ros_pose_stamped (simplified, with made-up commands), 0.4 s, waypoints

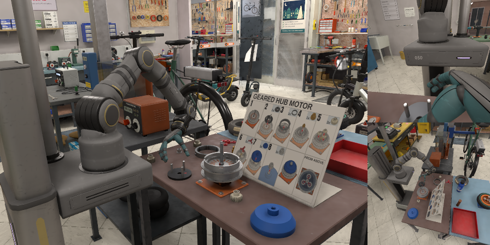R 339 8 70, -17 -72 -68, -97 23 0, 73, tips 13 -4 105, 18 82 105, 3 82 105. Base. Camera -260 -860 520, 57 77 -29, 80 -60 -4
pose: {position: {x: 0.3390, y: 0.0084, z: 0.0699}, orientation: {x: 0.570, y: -0.717, z: 0.250, w: 0.314}}
gripper: {position: 0.0734}
thumb: {thumb_x: 0.0127, thumb_y: -0.0040, thumb_z: 0.1045}
index: {index_x: 0.0179, index_y: 0.0821, index_z: 0.1054}
middle: {middle_x: 0.0031, middle_y: 0.0819, middle_z: 0.1053}
base: {forward: 0.0000, left: 0.0000, turn_left: 0.000}

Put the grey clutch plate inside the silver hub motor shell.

pose: {position: {x: 0.3392, y: 0.0089, z: 0.0407}, orientation: {x: 0.570, y: -0.718, z: 0.249, w: 0.312}}
gripper: {position: 0.0731}
thumb: {thumb_x: 0.0128, thumb_y: -0.0035, thumb_z: 0.1045}
index: {index_x: 0.0178, index_y: 0.0823, index_z: 0.1054}
middle: {middle_x: 0.0032, middle_y: 0.0821, middle_z: 0.1053}
base: {forward: 0.0000, left: 0.0001, turn_left: 0.001}
